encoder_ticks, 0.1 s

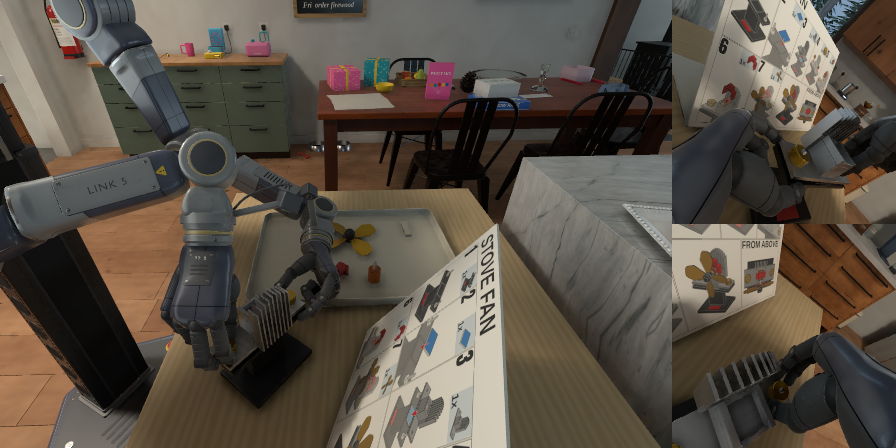R joints -8 48 -48 62 -2 -110 106, 541 -57 113, 0 0 -100, 42 -91 0, 22, tips 14 28 124, 24 64 126, 6 66 125, -10 42 58, -22 41 52. L joints 12 30 -4 35 92 -72 -30, 561 61 83, -20 -97 -17, -98 20 0, 28, tips 16 -19 124, 16 -79 125, 7 -45 63, -10 -43 56, -22 -42 51. Torso joints 662. Base. Camera 801 -249 497, -37 74 -56, 90 45 -1
1955,2589,1500,2754,2026,798,3255,22,14,28,124,24,64,126,6,66,125,-10,42,58,-22,41,52,2183,2391,2006,2448,3091,1231,1712,28,16,-19,124,16,-79,125,7,-45,63,-10,-43,56,-22,-42,51,662,0,0,2048

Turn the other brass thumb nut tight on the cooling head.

2089,2527,1392,2917,2021,922,3019,25,14,27,124,24,66,126,6,66,125,-10,41,59,-22,41,52,2183,2391,2006,2449,3091,1232,1713,13,21,-53,113,19,-45,115,7,-44,63,-11,-43,56,-21,-42,51,663,0,0,2048
